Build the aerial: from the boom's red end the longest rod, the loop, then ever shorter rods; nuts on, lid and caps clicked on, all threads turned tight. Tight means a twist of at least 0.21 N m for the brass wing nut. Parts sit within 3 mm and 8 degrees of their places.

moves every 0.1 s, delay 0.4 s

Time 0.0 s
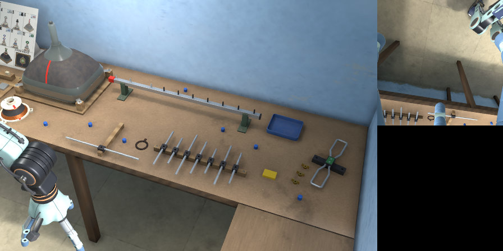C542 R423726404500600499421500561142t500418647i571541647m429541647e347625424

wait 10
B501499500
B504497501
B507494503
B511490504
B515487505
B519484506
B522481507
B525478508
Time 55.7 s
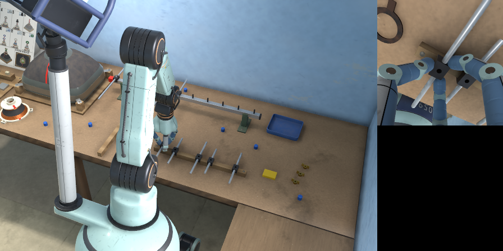C542 R481779540494600503593507464022t500483646i518509646m482509647e473644488

R523486550
R524495554
R524499554
R524501555
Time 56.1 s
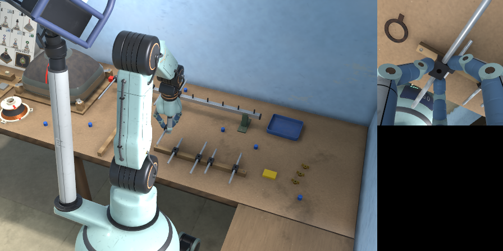C542 R487761551494600503593507464022t500483646i518509646m482509646e472643486

R523501554501500500500
R523503552
R522506549
R516511537
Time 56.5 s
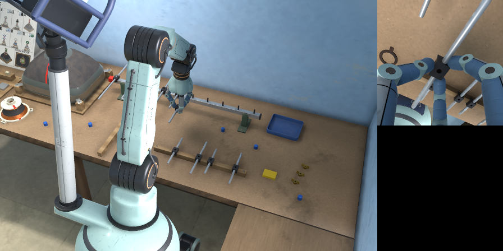C542 R497759571494600502593507464022t500483646i518509646m482510646e477649501

R510513523i487496495
R505508511
hold
hold
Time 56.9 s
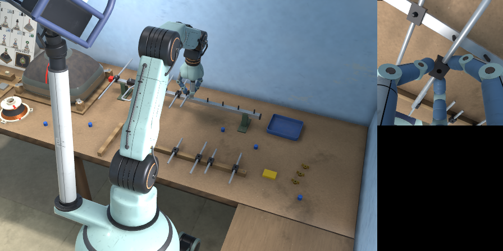C542 R507761594493600502593507464022t500483646i518509646m482510646e484660519

hold
hold
R500502500500499498500m513496494
R500503500500498497500
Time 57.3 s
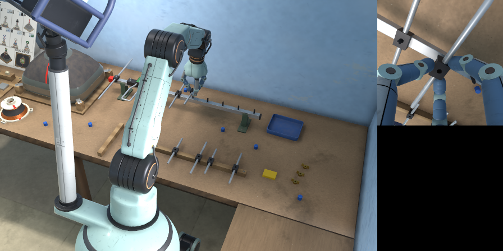C542 R509764601494600502593507464022t500483646i518510647m482510647e486665524

R500504500500499498500
R500505499
R500506499
R500506500
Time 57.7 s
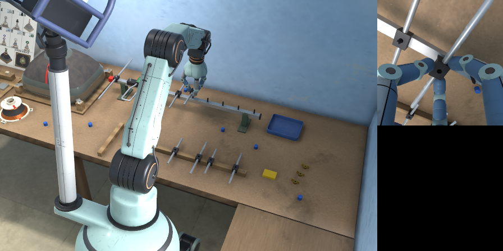C542 R509765600495600502594505465022t500483646i518510647m482510647e486665524

R500506500
R500506500
R500506501
R500505501
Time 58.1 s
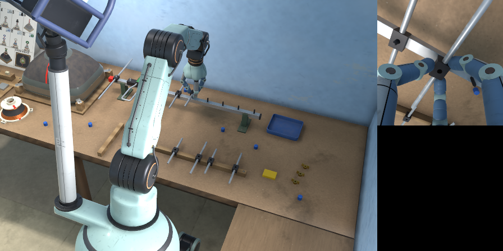C542 R509767600497600502594504465022t500484646i518510647m482510646e486665525

R501505500
R501506500
R500505500
hold
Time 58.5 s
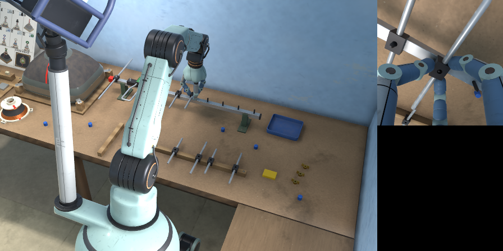C542 R509769600496600502594504465022t500484646i518510647m482510646e486666526

hold
Rt500505498i488495495m512496496
Rt500502499i495498498m506498498
Rt500499500i501500500m499500500
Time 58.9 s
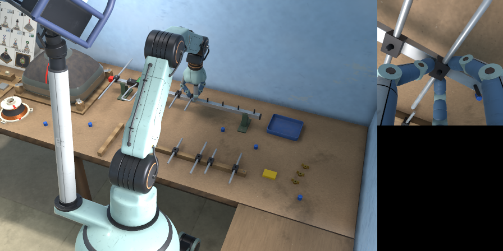C542 R509771600497600502594504465022t500484646i518510647m482510646e486667526

R501499500t500497500i502501500m498501500
Rt500496500i504502500m496502500
R500500501t500492500i505504500m495504500
Ri504503500
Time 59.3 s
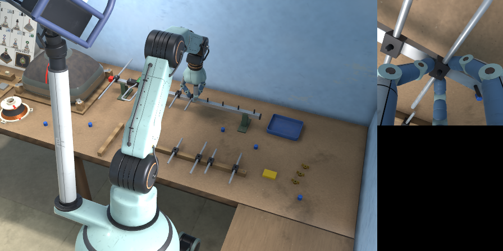C542 R509771600497600503594504465024t500483646i518511647m481510647e486667526

Rm499501500
hold
hold
R500499500
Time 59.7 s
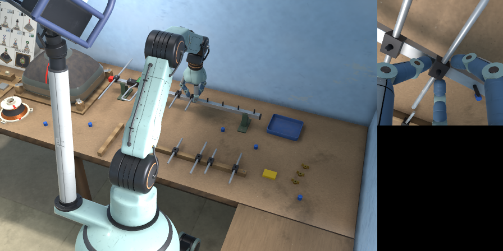C542 R509771600497600503594504465036t500475646i523514647m476513647e486667526

R500492499
R500482499
R501478487
R503479471
R504485455
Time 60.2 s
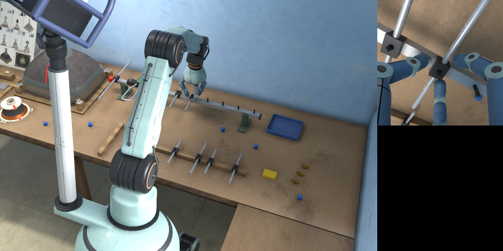C542 R509771600497600502594504465038t500474646i524514647m477513647e486667526

R504492444
R505497439499500501500
R505500439
R505501440499500501500
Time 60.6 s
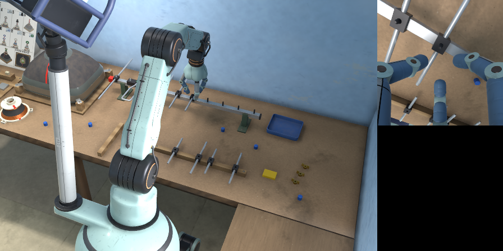C542 R510762592497600503594504465038t500474646i524514647m477513647e485661519

R505500439
R505501439499500501500
R505504440
R504513443
